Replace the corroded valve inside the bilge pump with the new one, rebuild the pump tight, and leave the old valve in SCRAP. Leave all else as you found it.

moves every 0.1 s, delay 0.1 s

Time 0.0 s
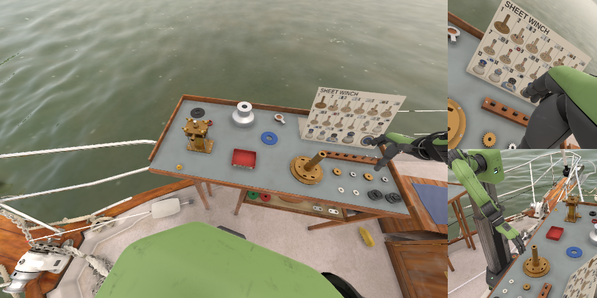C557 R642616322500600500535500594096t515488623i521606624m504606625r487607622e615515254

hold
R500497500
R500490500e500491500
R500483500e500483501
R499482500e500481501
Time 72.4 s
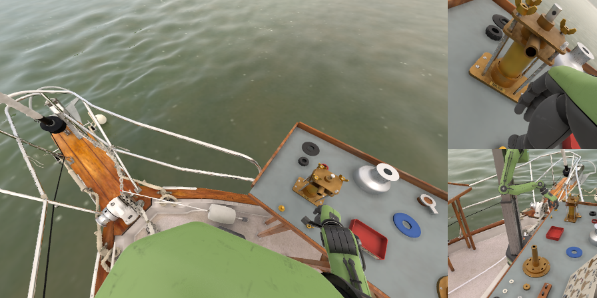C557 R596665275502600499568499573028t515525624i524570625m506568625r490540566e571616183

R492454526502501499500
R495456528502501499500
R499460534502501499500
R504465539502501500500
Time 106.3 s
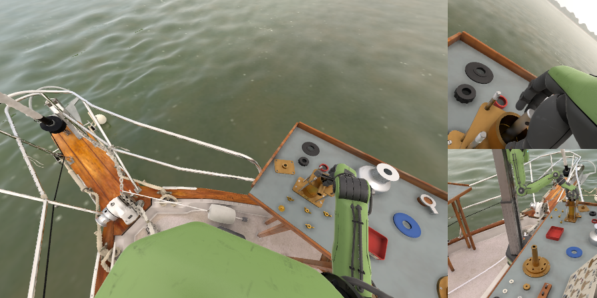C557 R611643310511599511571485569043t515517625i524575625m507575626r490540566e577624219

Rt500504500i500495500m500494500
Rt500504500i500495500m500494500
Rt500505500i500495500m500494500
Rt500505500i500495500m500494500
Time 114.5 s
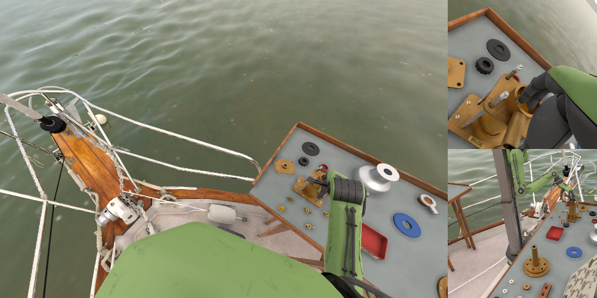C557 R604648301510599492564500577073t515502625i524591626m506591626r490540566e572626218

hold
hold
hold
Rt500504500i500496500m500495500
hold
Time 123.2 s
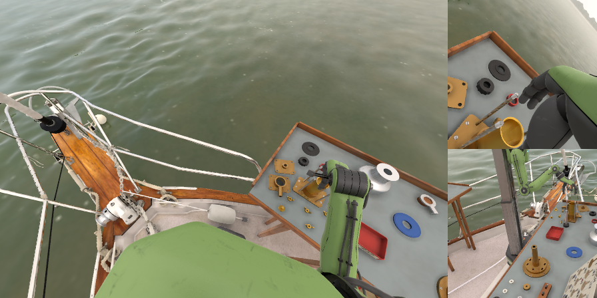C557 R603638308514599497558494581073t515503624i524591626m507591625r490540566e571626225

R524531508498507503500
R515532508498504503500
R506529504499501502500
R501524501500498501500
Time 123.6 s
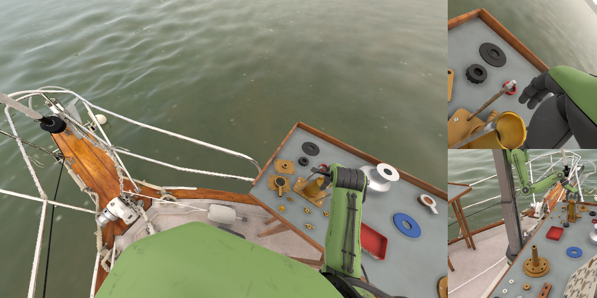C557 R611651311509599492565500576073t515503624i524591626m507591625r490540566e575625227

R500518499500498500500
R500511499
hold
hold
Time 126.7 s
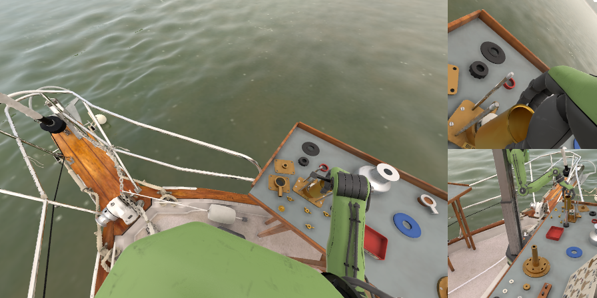C557 R604643301509599492566500575049t515514625i524578625m506578625r490541557e574625220

R492507466501504500500
R504515463500507499500
R516522462498508499500
R522527466498509499500
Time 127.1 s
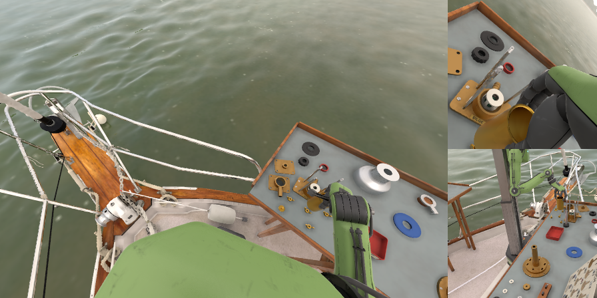C557 R601647287509599493570499571049t515514625i524578625m506578625r489542556e575622202

R523530474499509500500
R517528483
R509523492500501501500
R502518497500499501500
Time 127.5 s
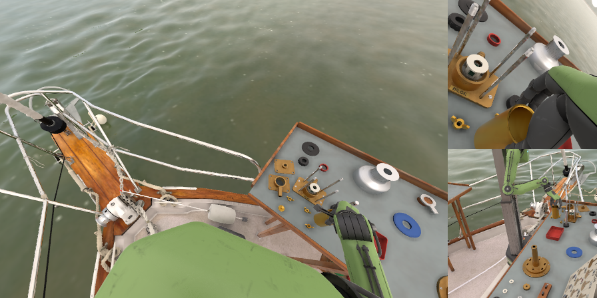C557 R609659275509599490578500563049t515514625i524578625m506578625r489542556e581614190

R499512499500497501500
R499506500500497500500
R499502500
hold
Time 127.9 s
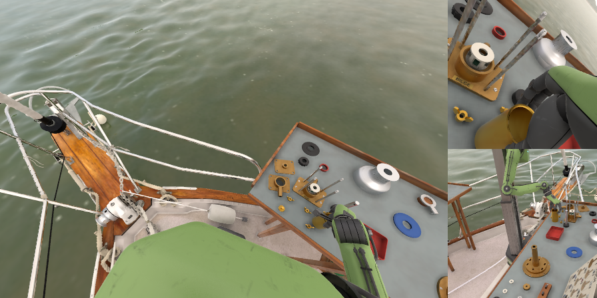C557 R611666274508599490576500565049t515514625i524577625m506578625r489542556e580614189

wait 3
R499500500t500519497i499491499m500490498r500501500
Rt500506500i500497500m500497500
Rt500499500i500501500m500501500r500499500
Rt500498500i500502500m500502500r500499500
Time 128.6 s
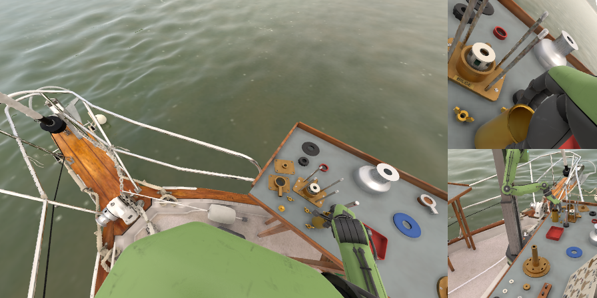C557 R610666275508599490576500565050t515513625i524578625m506579626r489543556e580615189

Rt500497500i500503500m500503500
Rt500496500i500504500m500504500
Rt500490500i500511500m500511500r500499504
Rt500492500i500509500r501499505
Rt500495500r501499505
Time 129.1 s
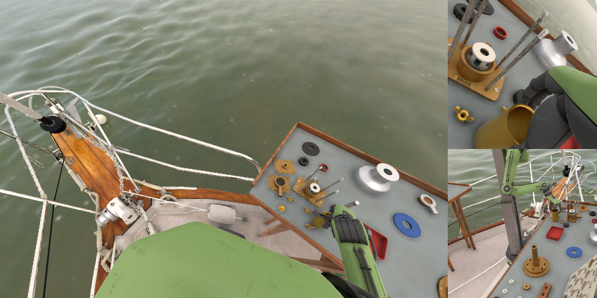C557 R610666275508599490576500565062t515508625i524584626m506584626r489541557e580615189

Rr500499506
Rm500500499r500500505
Rr500500504
R500498500
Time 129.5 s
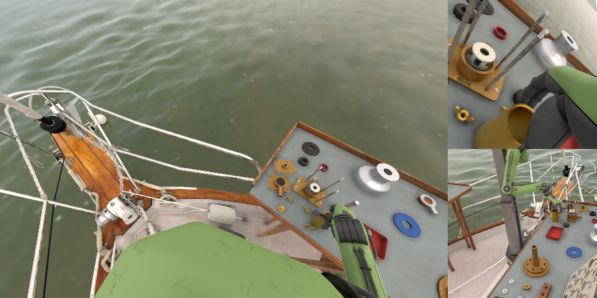C557 R610666275508599490576500565073t515502625i524590625m507591626r490540564e580615189

R500492500500503500500
R500486500500505500500
R499481501500504499500
R496479502500500498500
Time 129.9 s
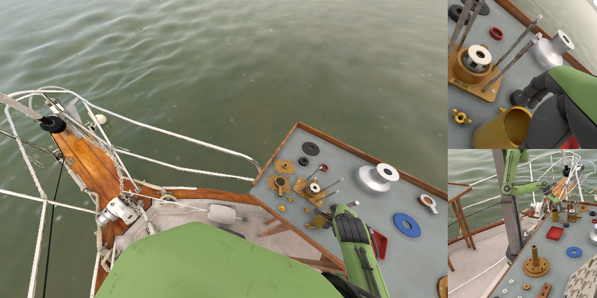C557 R610663274508599490578500562073t515502625i524590625m507591625r490540566e581614189

R488479506500494498500
R480479511501490498500
R475480520502487499500
R473483528503487500500
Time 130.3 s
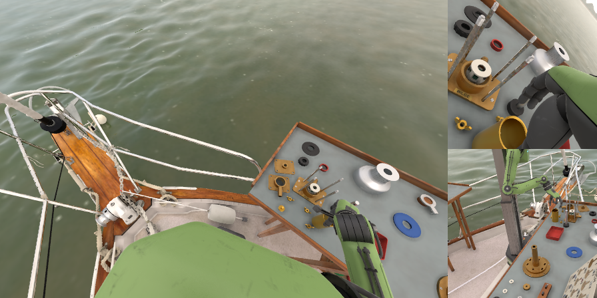C557 R606654277511599492574498567073t515502625i524590625m507591625r490540566e581615190

R481488535502489500500
R493493538501492500500
R508499541500496500500
R519505542499499500500
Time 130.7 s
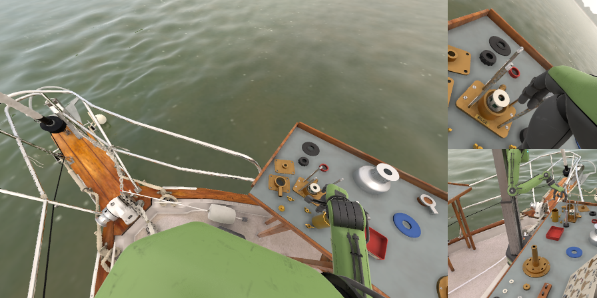C557 R599648291512599496562495578073t515502625i524590625m507591625r490540566e572623203

R524512538498501501500
R524516532497502501500
R519514522498502501500
R513510514
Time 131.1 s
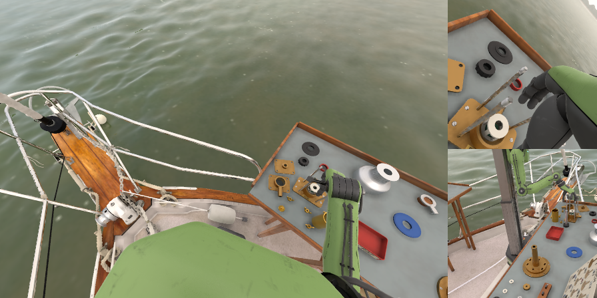C557 R608653307511599493562499578073t515502625i524590625m507591625r490540566e572626222

R507505506500501500500
hold
hold
hold
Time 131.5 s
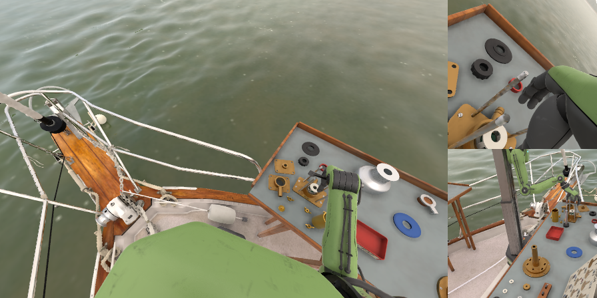C557 R611655311510599492563500578073t515502625i524590625m507591625r490540566e573625226

R500508500500499500500t500503500i500495500m500495501
R500517501500498500500
R500522500500497500500t500503500m500496500
R500523500500497500500t500503500
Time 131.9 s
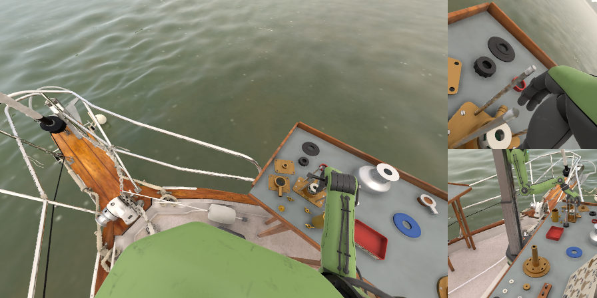C557 R611660311510599492562500579066t515505625i524586625m506587626r490540566e572626226

R500523499500497500500t500501500m500499500
R500522500t500508500i499495500m500495500r500500499
R500519500500498500500t500501500i500499500m500499500r500500501
R499515500500498500500t500509500i499496500m500496499r500500499
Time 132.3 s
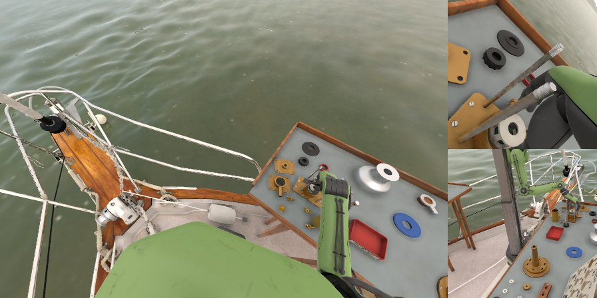C557 R611670311510599492559500581059t515509625i524583625m506584625r490540565e570626225

R499508500t500498500i500503500m500503500r500500501
R500503500m500502500
hold
hold
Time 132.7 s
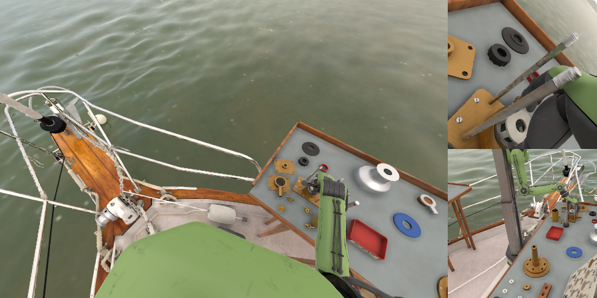C557 R611673311511599492557500582060t515509625i524585626m506585625r490540566e570627224

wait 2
Rt500504500i500495500m500495500
hold
Rm500495500
Rt500503500i500495500m500495500
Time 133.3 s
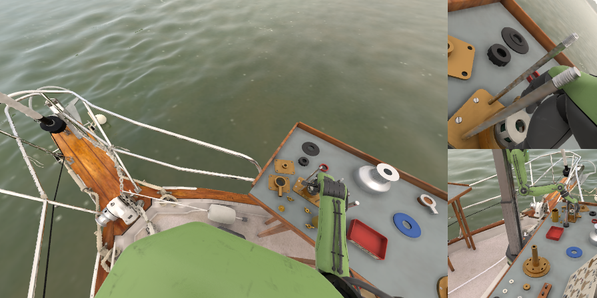C557 R611673311511599492558500582055t515511625i524581626m506581625r490540566e570627224

Rt500503500i500495500m500495500
Rt500503500i500495500m500495500
Rt500504500i500495500m500495500
Rt500505500i500495500m500495500
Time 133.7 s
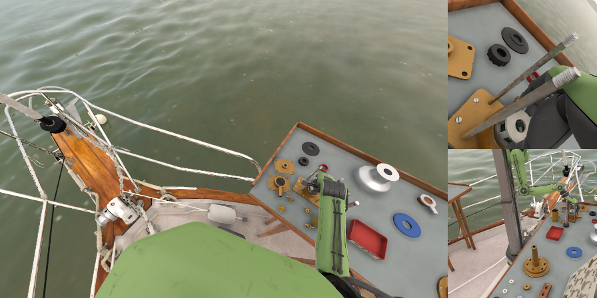C557 R611673311511599492558500582046t515514625i524576626m506575625r490540566e570627224

Ri500495500m500495500
Rt500500499i500494500m500495500
Rt500504499i500498499m500499499
Rt500509499i500498499m500498499r500500498
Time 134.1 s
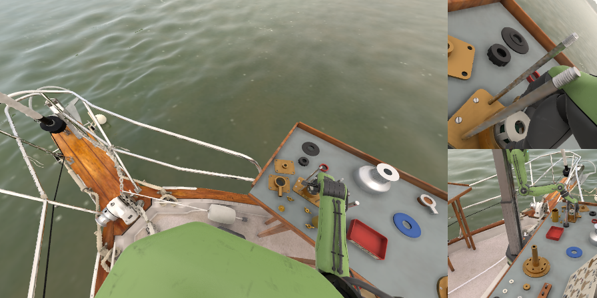C557 R611673311511599492558500582040t515515625i524571626m506571626r490540566e570627224

Rt501512499r500500497
Ri499496499m500497499
R500496500m500495499r500500497
R500490500500501500500i499494500r500500497
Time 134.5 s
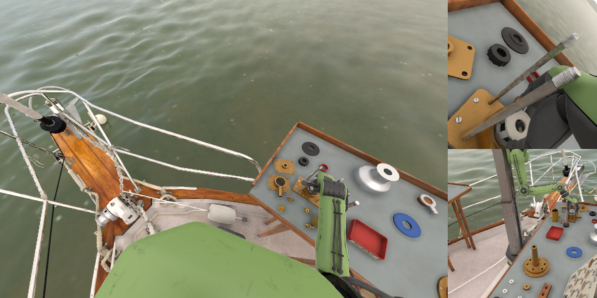C557 R611673311511599492558500582039t515518624i524572625m506572625r490540564e570627224

R500483500500502500500
R500478500500503500500r500500497
R499474500500503500500
R499472500500503500500r500501497
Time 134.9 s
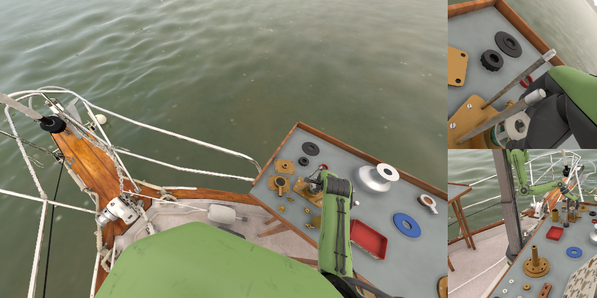C557 R611666311510599492560500580039t515518625i524572626m506571625r490540561e571626225

R496476496
R491482489500501500500
R484488480t500509499r500501498
R478492473500498500500
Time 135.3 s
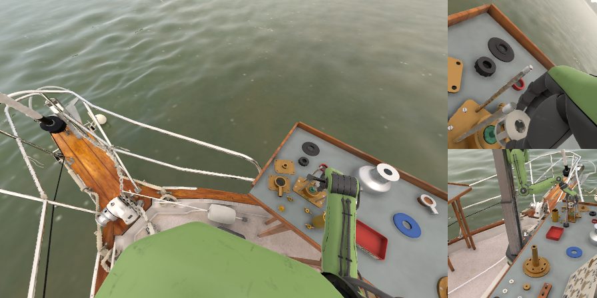C557 R609656309510599492562500578039t515518625i524572626m506571625r490541558e572626223

R476497470500497500500
R476502471500495500500r500501499
R477512473500493500500
R477526473499492500500
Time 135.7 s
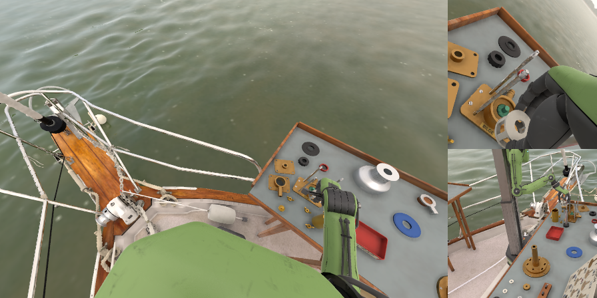C557 R599655296511599493558499582039t515518625i524572626m506571625r490543556e569626210

R477536474499491501500
R479542476500491501500
R483540482500492501500
R490535489500494500500
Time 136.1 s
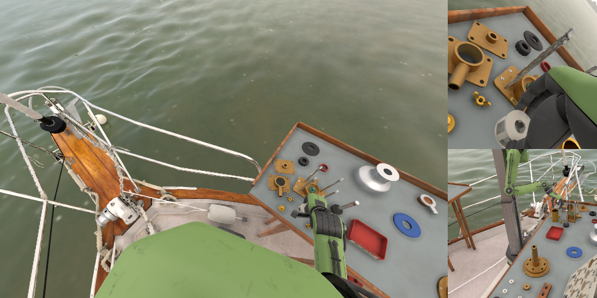C557 R590671285511599494546500589039t515518625i524572626m506571625r490543556e561624195

R495526496500496500500
R498518499500497500500
R499510501
R500504500
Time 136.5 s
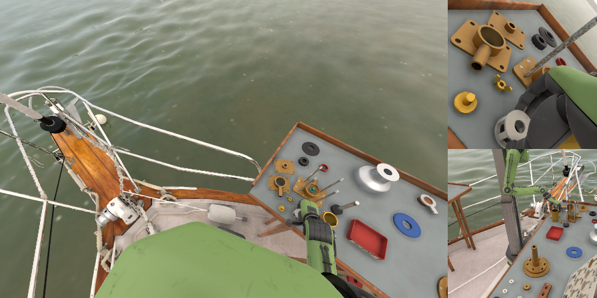C557 R588681283512599494541500591039t515518625i524572626m506571625r490543556e556624192

hold
R500500500
hold
Rt500505499i500498499m500498499
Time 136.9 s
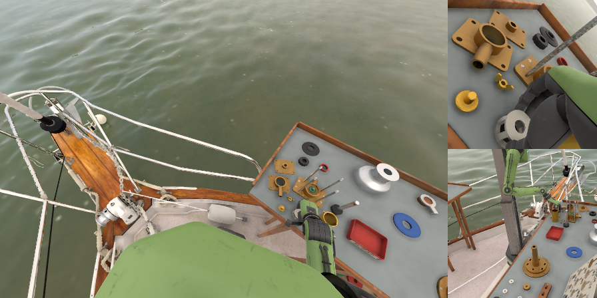C557 R588681283512599494541500591039t515518625i524572626m506571625r490543556e556624192

Rt501500500i500501500m500500501
Rt500498500i500502500m500502500
Rt500497500i500503500m500503500
Rt500496500i500504500m500504499
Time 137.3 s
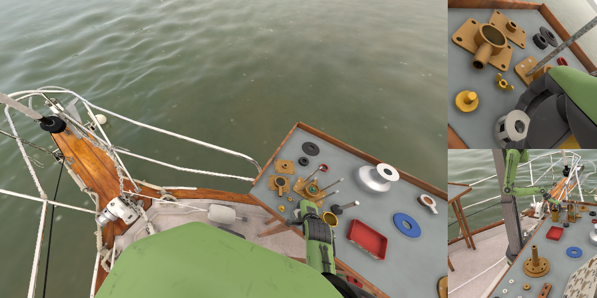C557 R588681283512599494541500591042t516516625i524573626m506573626r490543556e556624192

Rt500493500i500510500m500508500r500499502
Rt500492500i500512500m500511500r500498506
Rt500495500i500509500r500497507
Rr500498506
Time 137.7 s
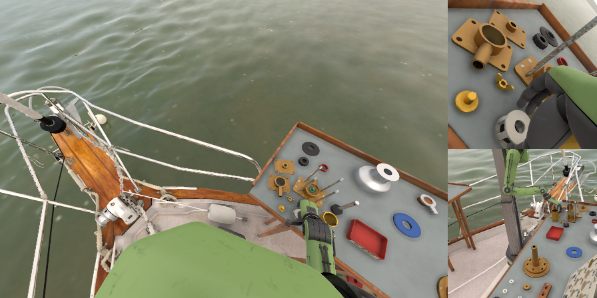C557 R588681283512599494541500591059t515509625i524584626m507582625r490541559e556624192

Rr500500505
Ri500500499
hold
R500495500r500500501
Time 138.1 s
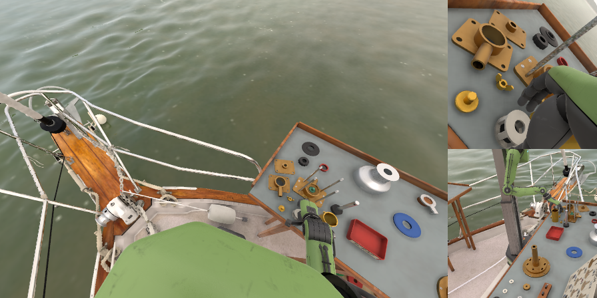C557 R588681283512599494541500591063t515508625i524586625m507585625r490541565e556624192

R500488500500501500500
R502480501500502500500
R504473504501504500500
R509466508502505499500
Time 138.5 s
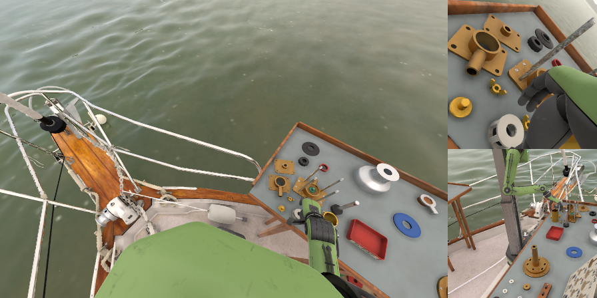C557 R589675283512599495543500590063t515507625i524586625m507585625r490540566e557624192

R514460512502506498500
R518458516502507498500
R520459519502507497500
R520465522502506497500
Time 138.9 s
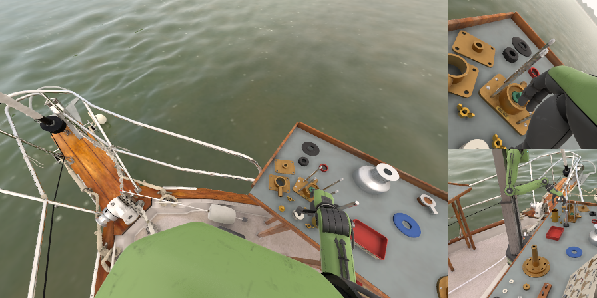C557 R595658289514599497551496586063t515507625i524586625m507585625r490540566e565624196

R519474524502505498500
R518486526501505499500
R518498528499504501500
R519509528498504502500
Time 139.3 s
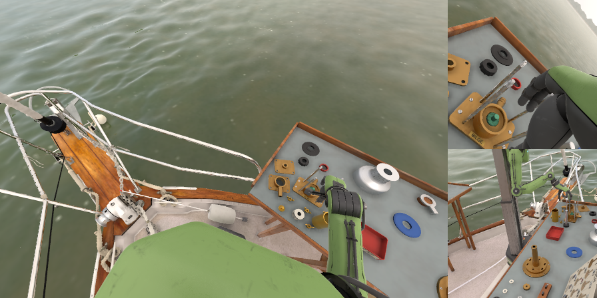C557 R603649300515599497558493581063t515508625i524586625m507585625r490540566e572625209

R519517526497504503500
R516519521498504503500
R511515514499503503500
R507509508499502502500
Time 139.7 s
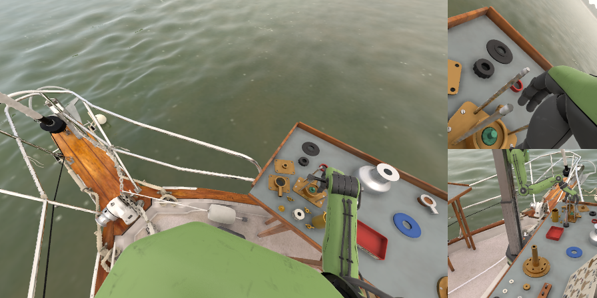C557 R610655309511599493562498578063t515508625i524586625m507585625r490540566e573626223

hold
hold
hold
hold
R500504499t500503500i500495500m500496500
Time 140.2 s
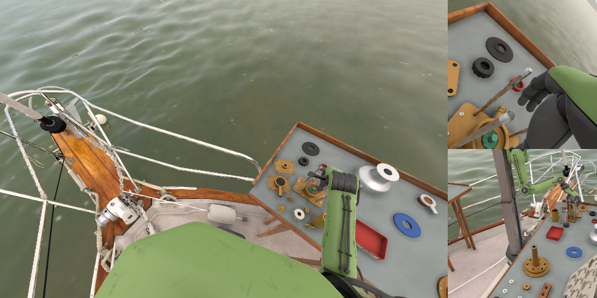C557 R611657311509599492563500577063t515508625i524586625m507585625r490540566e573625226

R499509499500499500500t500511500i500487500m500488500
R499515499500498500500i500487500m500488500
R499519499500498500500t500510500i500488500m500488500
R500521500500498500500t500510500i500496500m500495500
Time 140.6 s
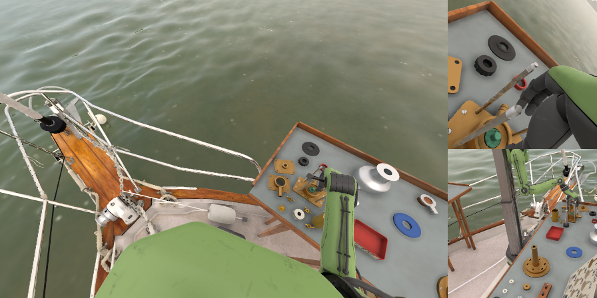C557 R611661311509599492562500578045t515515625i524575625m507576625r490540566e572626225

R500521500500497500500t500503500i500496500m500496500
R500521500t500504500
R499520500501498500500t500502499m500497499
R499518500501498500500t500507499i500497500m500496499r500500498
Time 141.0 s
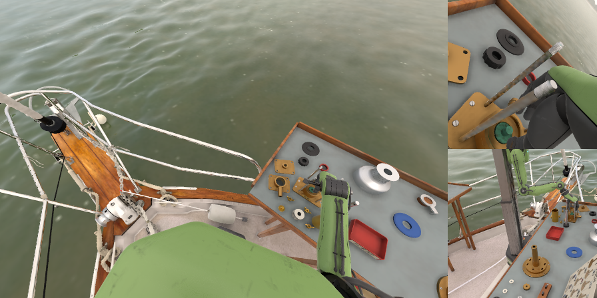C557 R611670311510599492560500580032t515522625i524569625m507569625r490540566e570627224

R500514499500498500500t500502499i499500500m500499500r499500500
R500508500t500505499i500498500m500498500r500500499
Rt499498500i500501500m500502500r500500501
Rm500502500
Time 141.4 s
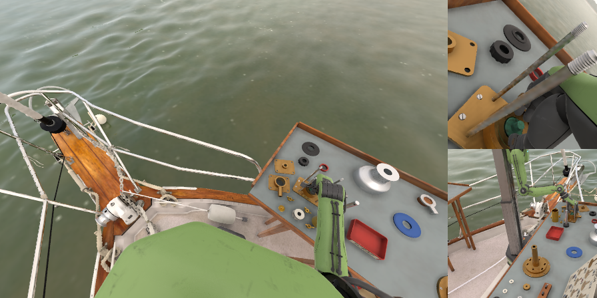C557 R611676310510599493558500582025t516527624i523568625m507567625r490540565e569627224

hold
hold
hold
Rt500504500i500496500m500496500
hold
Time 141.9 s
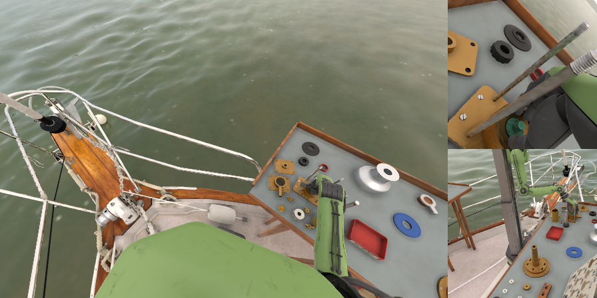C557 R611676311510599493558500582028t515525624i524568625m507569625r490540566e569627224

Ri500496500m500496500
Rt500503500i500496500m500496500
Ri500496500m500496500
Rt500503500i500496500m500496500
